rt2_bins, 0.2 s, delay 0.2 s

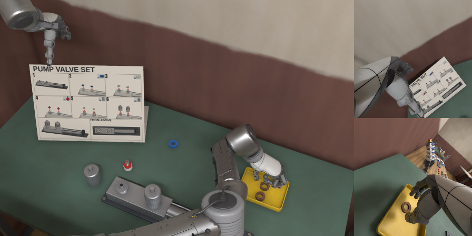R 600 -724 49, 0 0 -100, -22 -98 0, 48, tips 13 18 134, 26 82 135, 7 83 136, -11 44 70. L 695 -45 480, 0 0 -100, -100 0 0, 104, tips 9 10 133, 25 -112 135, 6 -113 135, -11 -113 131. Camera -149 -529 1227, 64 10 -76, 15 -99 -1

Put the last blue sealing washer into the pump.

0 128 128 129 128 128 128 139 128 128 128 128 128 128 128 128 128 128 128 128 128 128 128 128 128 128 0 128 128 128 128 128 128 128 128 128 128 128 128
